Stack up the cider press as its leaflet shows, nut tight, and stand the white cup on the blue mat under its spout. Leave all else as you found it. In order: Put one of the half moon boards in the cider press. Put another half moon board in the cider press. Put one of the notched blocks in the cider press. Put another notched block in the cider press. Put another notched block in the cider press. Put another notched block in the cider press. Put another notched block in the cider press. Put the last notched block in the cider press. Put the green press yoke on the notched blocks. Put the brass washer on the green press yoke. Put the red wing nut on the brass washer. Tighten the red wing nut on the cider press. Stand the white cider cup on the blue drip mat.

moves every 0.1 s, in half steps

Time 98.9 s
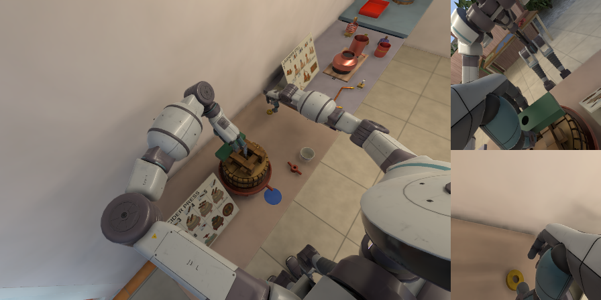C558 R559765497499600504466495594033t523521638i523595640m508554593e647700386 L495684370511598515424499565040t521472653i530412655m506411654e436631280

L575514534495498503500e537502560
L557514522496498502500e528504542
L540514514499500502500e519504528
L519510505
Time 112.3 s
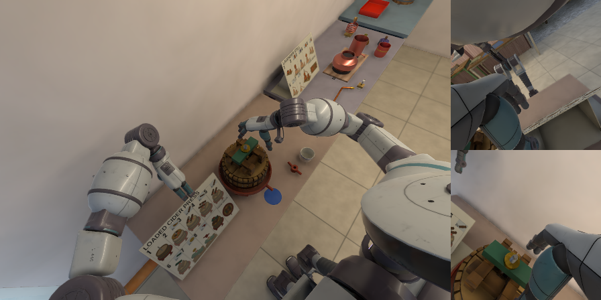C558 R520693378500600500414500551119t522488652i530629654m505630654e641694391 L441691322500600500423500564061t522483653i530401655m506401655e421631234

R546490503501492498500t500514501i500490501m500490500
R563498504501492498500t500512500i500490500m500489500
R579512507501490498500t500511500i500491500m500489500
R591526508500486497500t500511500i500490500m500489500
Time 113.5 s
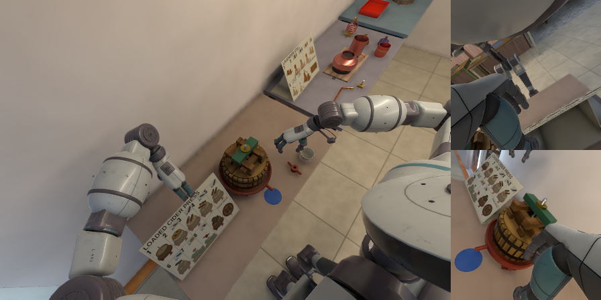C558 R565722382501600499400501502058t521519653i529597655m506598654e703658373 L441691322500600500423500564061t522483653i530401655m506401655e421631234

R563586507500470500500t500503500i500497500m500498500
R557590505502472501500t500499500i500501500m500499500
R546596503502478501500
R534596502500484500500
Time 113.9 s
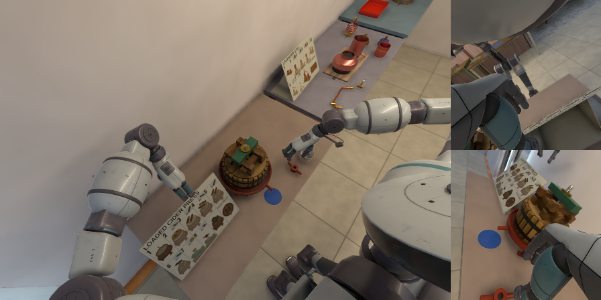C558 R577741383500600500402500482056t521520653i529597655m506597654e707649371 L441691322500600500423500564061t522483653i530401655m506401655e421631234

R523590500500488500500t500499500
R516578500
R511560499501496498500
R508542499e497522498
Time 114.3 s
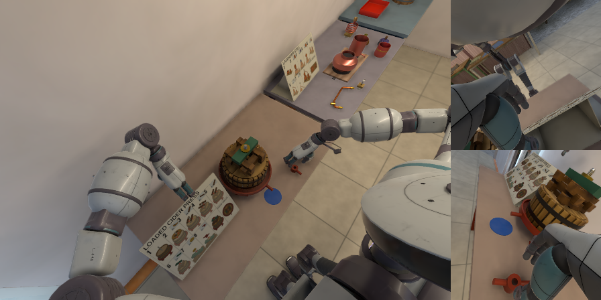C558 R581758383500600500403500476057t521519653i529597655m506597654e706659369 L442691322500600500423500564061t522483653i530401655m506401655e421631234

R503522500
R502508501
hold
hold
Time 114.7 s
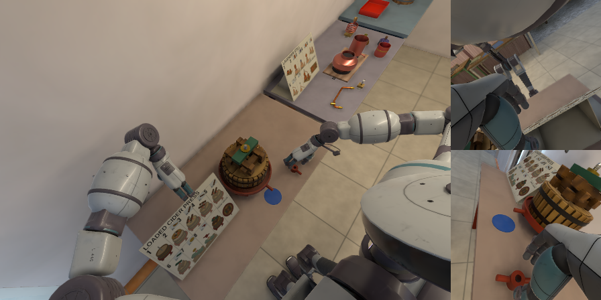C558 R581761383500600500403500475057t521519653i529597655m506597654e706660369 L441691322500600500423500564061t522483653i530401655m506401655e421631234

R500518500
R500536500
R500548500
R500544500
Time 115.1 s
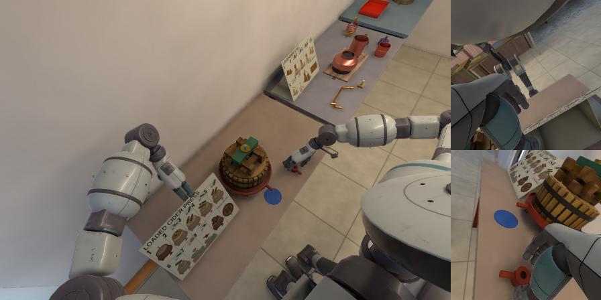C558 R581767383500600500403500475057t521519653i529597655m506597654e705666368 L441691322500600500423500564061t522483653i530401655m506401655e421631234

R500536500
R500524500
R500512500
hold
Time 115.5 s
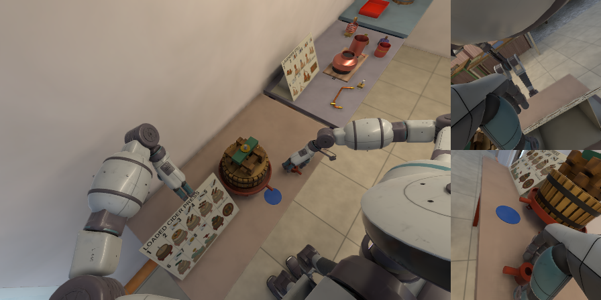C558 R581773383500600500403500475057t521519653i529597655m506597654e704671367 L441691322500600500423500564061t522483653i530401655m506401655e421631234

hold
Rt500502500i500498500m500498500
Rt500505500i500494500m500495500
Rt500509500i500491500m500492500
Rt500511500i500489500m500490500
Rt500511500i500489500m500489500
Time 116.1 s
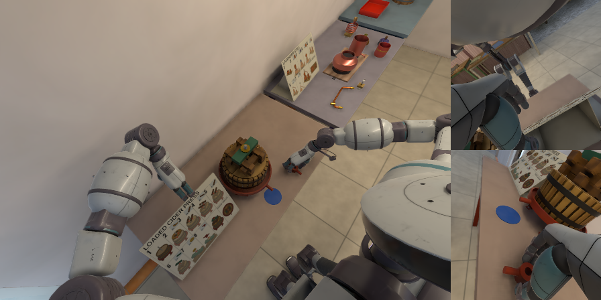C558 R581772383500600500403500475041t521527653i529588655m506589654e704670367 L441691322500600500423500564061t522483653i530401655m506401655e421631234

Rt500510500i500489500m500489500
Rt500506500i500494500m500495500
Rt500505498i500495498m500499499
Rt501518495i500488496m501495498
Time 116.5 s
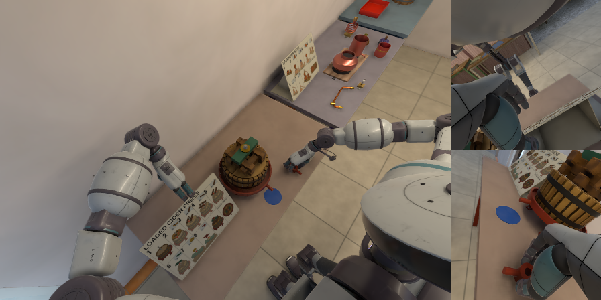C558 R581772383500600500403500475030t521531654i530582655m505582655e704670367 L441691322500600500423500564061t522483653i530401655m506401655e421631234

Rt503530490i500480493m501491496
Rt504533489i500478493m501489496
Rt504534488i499477492m500488495
Rt504533489
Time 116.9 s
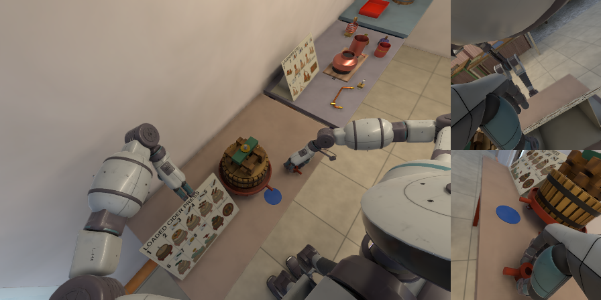C558 R581773383500600500403500475027t521533653i531580655m506582654e704670367 L442691322500600500423500564061t522483653i530401655m506401655e421631234

Rm500488496
hold
R500496500
R500478500
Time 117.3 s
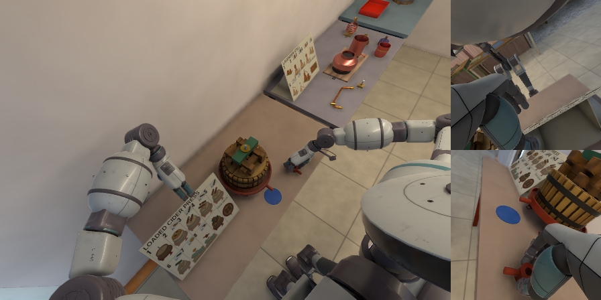C558 R581772383500600500403500475027t521533653i529580655m505581654e704670367 L441691322500600500423500564061t522483653i530401655m506401655e421631234

R500456500
R497432500
R493414499
R484402498500498500500
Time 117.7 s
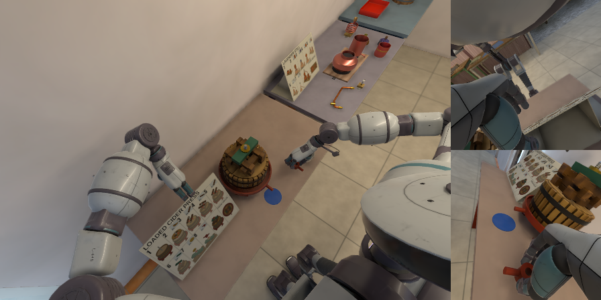C558 R581762383500600500403500476027t521533653i529580655m505581654e706660369 L441691322500600500423500564061t522483653i530401655m506401655e421631234

R474396497498496499500
R460398496498494499500
R448404495498492499500
R439410493498492499500
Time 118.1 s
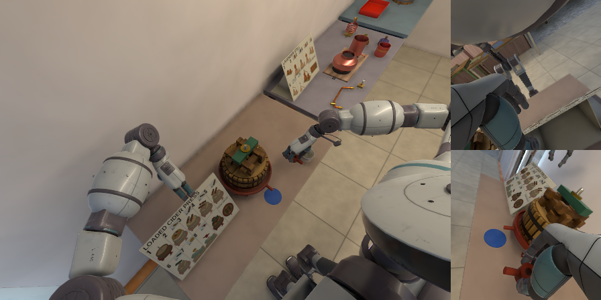C558 R574741382501600500404501472027t521533653i529580655m505581654e704658372 L441691322500600500423500564061t522483653i530401655m506401655e421631234

R434412493498492499500
R428416494498490499500
R427418493500490500500
R425418492500490500500
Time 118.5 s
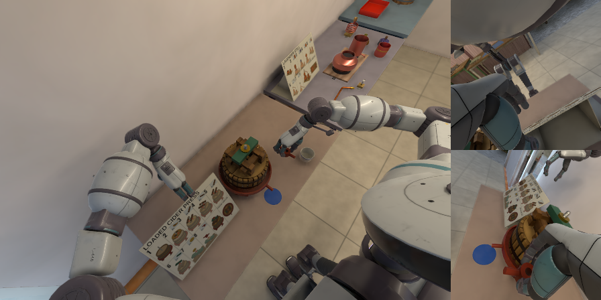C558 R558720381502600499406501465027t521533653i529580655m505581654e691674377 L442691322500600500423500564061t522483653i530401655m506401655e421631234

R427418493499490502500
R425420492500490503500
R424420493502490501500
R421422493502490501500
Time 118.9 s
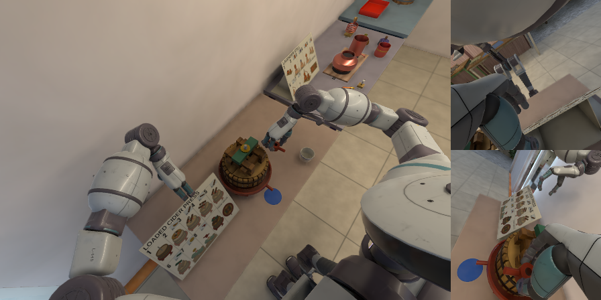C558 R544705379501600500409500459027t521533653i529580655m505581654e670684386 L441691322500600500423500564061t522483653i530401655m506401655e421631234

R418426491500492503500
R413436490
R411446490500498500500
R413464487
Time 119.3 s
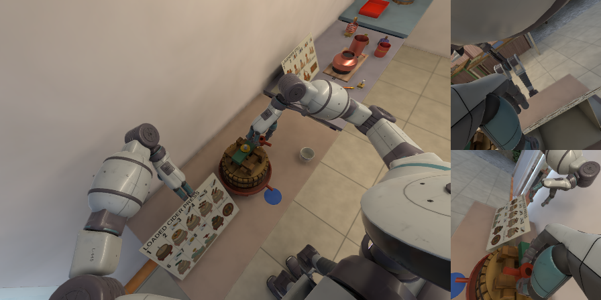C558 R524690377500600500411500455027t521533653i529580655m505581654e645687394 L441691322500600500423500564061t522483653i530401655m506401655e421631234

R422482486500498500500
R437498489502498501500
R456504491
R477502494
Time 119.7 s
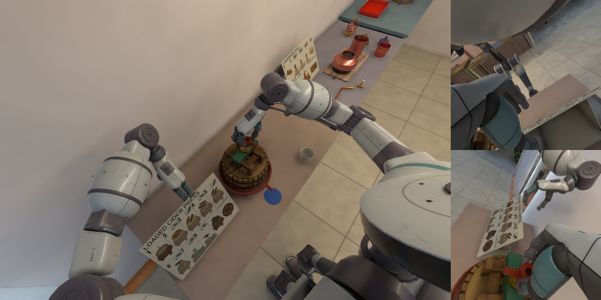C558 R510688375501600500412501453027t521533653i529580655m505581654e629688396 L441691322500600500423500564061t522483653i530401655m506401655e421631234

hold
hold
hold
R503506500
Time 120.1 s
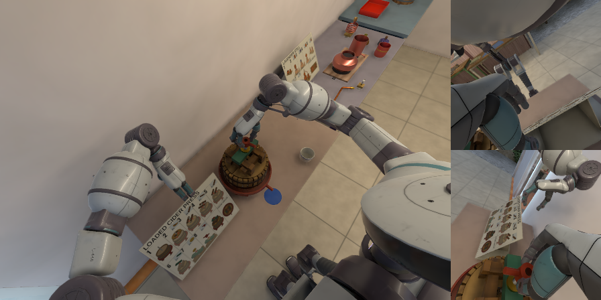C558 R509688375500600500411500453027t521533653i529580655m505581654e628688396 L442691322500600500423500564061t522483653i530401655m506401655e421631234

R503514500500502500500
R503516500
R502514501
R502512501
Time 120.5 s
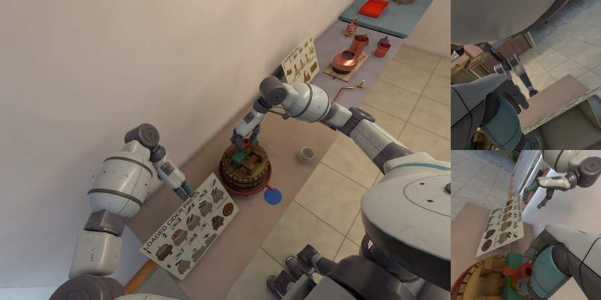C558 R510692375500600500411500454027t521533653i529580655m505581654e630689395 L441691322500600500423500564061t522483653i530401655m506401655e421631234

R500510500
R500508500
R500510500500502500500
R500506500500516500500
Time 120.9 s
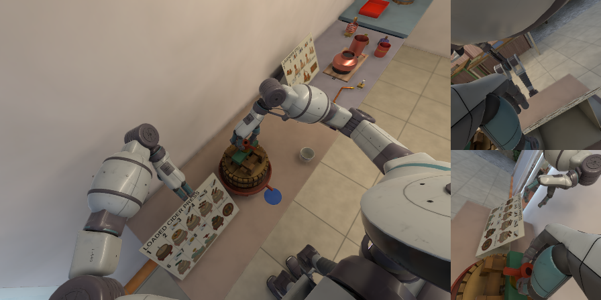C558 R509693375500600501411500455027t521534653i529581655m505582655e631690394 L441691322500600500423500564061t522483653i530401655m506401655e421631234

R500506500500532500500
R500506500500538500500m501487495
R502506501498540499500
R502504501500540500500
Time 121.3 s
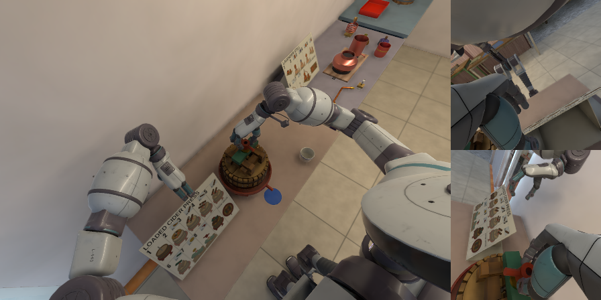C558 R509693375501600500402501478027t521534653i530581655m505582655e633691394 L441691322500600500423500564061t522483653i530401655m506401655e421631234

R502502501500540500500
R502498501500540500500
R502492501500538500500
R502492501500524500500
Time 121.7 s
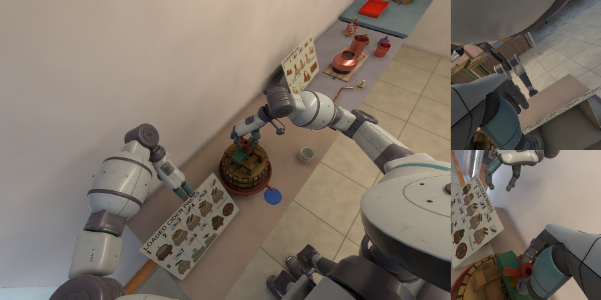C558 R509693375501600500400501503027t521534653i530581655m505582655e633692393 L441691322500600500423500564061t522483653i530401655m506401655e421631234

hold
hold
hold
R500498503t503525493i500483495m501490496
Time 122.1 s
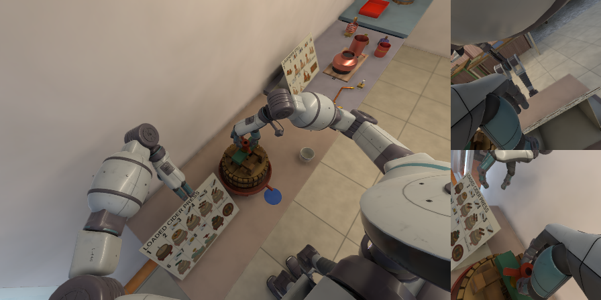C558 R509693375501600500400501510027t521534653i530581655m505582655e633692393 L441691322500600500423500564061t522483653i530401655m506401655e421631234

R501502506t501508498i500494499m500496499
R501502506t499500500i500501500m500501500
Rt499500500
Rt499500500i499501500m500501500
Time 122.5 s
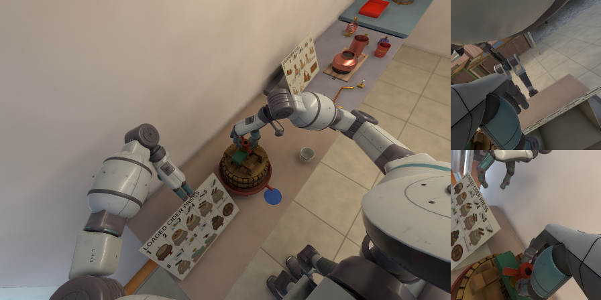C558 R509693375501600500400501510031t522532653i530583655m505583655e633692393 L441691322500600500423500564061t522483653i530401655m506401655e421631234

Rt499500500m500501500
Rt499498500i500502500m500503500
Rt499496499i500504499m500505499 L500500500
Rm500503500
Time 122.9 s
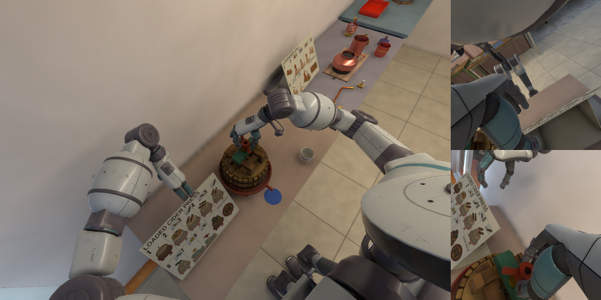C558 R509693376501600500400501510037t521529653i530586655m505587654e633692393 L441691322500600500423500564061t522483653i530401655m506401655e421631234

Rt500498499
Rt500501500
Rt500499501i500502501m501502500
R500500497
R501500493t500498500i500502500
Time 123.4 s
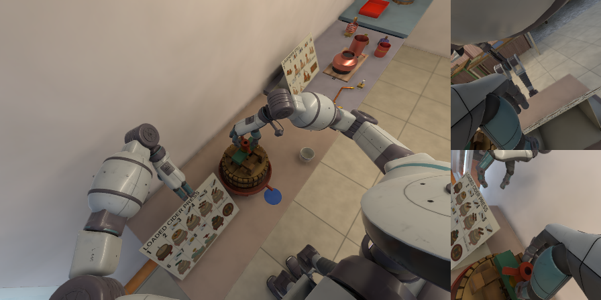C558 R509693375501600500400501510042t521527653i530589655m506589655e633692393 L441691322500600500423500564061t522483653i530401655m506401655e421631234

R499500489t501497500i500503500m500503500
R497500485t501500500i500500499m500500499
R490500477t500497500i500503500m500503500
R481500469500500503500t500499500i500501500m500501500
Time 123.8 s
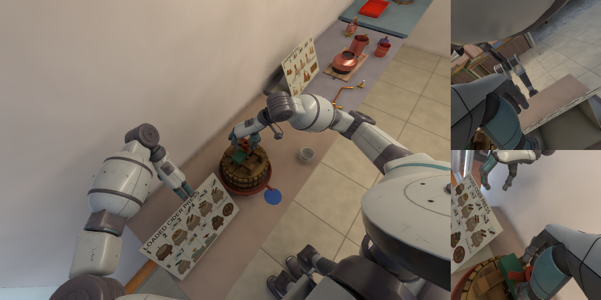C558 R508693371501600500400501510046t521525653i530591655m506591654e632693393 L442691322500600500423500564061t522483653i530401655m506401655e421631234

R465500467t500495500i500505500m500505500
R450500473500500500500t500499500i500501500m500501500
R432500492t501497500i500504500m500504500
R424502512t501500500i500501500m500501500
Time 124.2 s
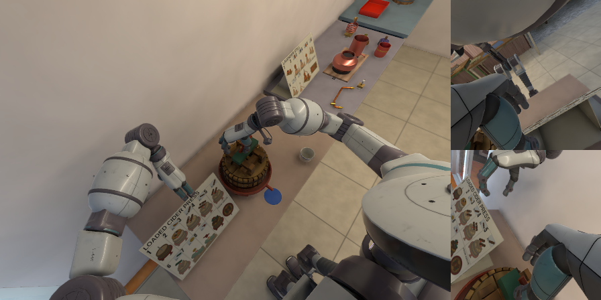C558 R496694368501600500400501510055t521519653i530595655m506595655e620694392 L442691322500600500423500564061t522483653i530401655m506401655e421631234

R435502537t501497500i500505500m500505500
R453502560t501500500i500501500m500501500
R481500572t500497500i500504500m500504500
R510500571t499499500i500501500m500501500
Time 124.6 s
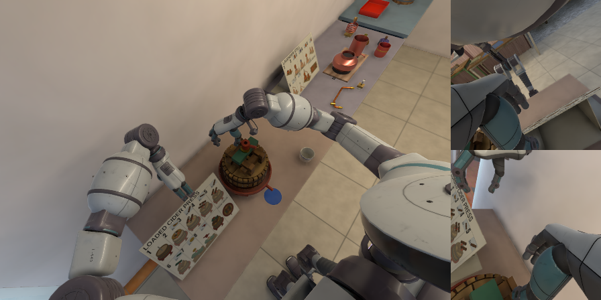C558 R488694380501600500401501510061t523517654i530598655m506598655e613693393 L441691322500600500423500564061t522483653i530401655m506401655e421631234

R538500558t498495499i500505500m500505500e554486509
R556502539t497497499i500501500m500501500
R567500509t497493499i500504500m500504500
R565502483t497496500i500501500m500501500
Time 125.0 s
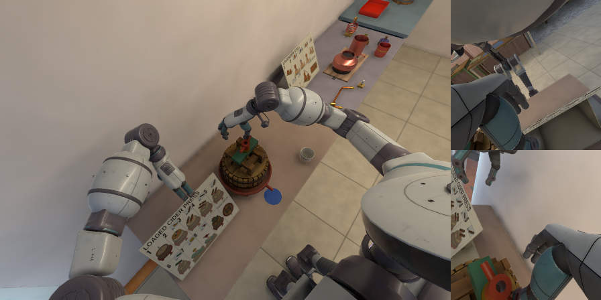C558 R500694386500600500401500510067t521514653i530601655m506602655e625691394 L441691322500600500423500564061t522483653i530401655m506401655e421631234

R549502454t498492500i500504500m500504500
R527502437t499489500i500507500m500507500
R499502428t501485500i500510500m500510500
R473500430t502486499i500508500m500508500
